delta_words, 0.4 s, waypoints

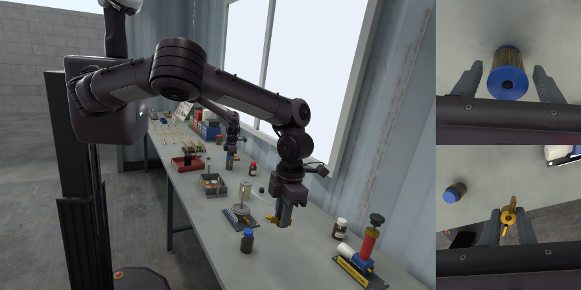R 199 382 533, 0 100 0, 23 0 -97, 20. L 116 575 1365, 0 100 0, 19 0 -98, 68. Base. Camera 626, 2 32 95, 100 -7 0

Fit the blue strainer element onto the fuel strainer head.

R right 0 close 18 L right 0 close 45 B500500500
